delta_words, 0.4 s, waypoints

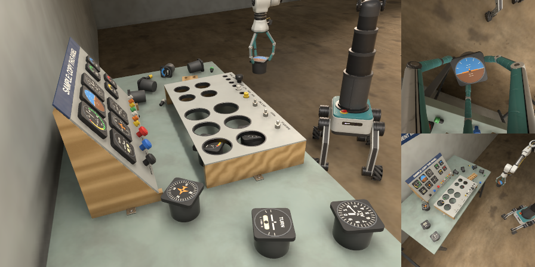R 266 570 1623, 0 100 0, 23 0 -97, 90, tips 0 -51 199, 43 25 199, -46 26 199. Base. Camera 1392, -4 53 85, 100 8 0

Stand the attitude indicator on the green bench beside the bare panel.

R right 94 up 72 near 110 tipnear 1 ccw 9 close 15t499529496i472481493m537473491 B500500500
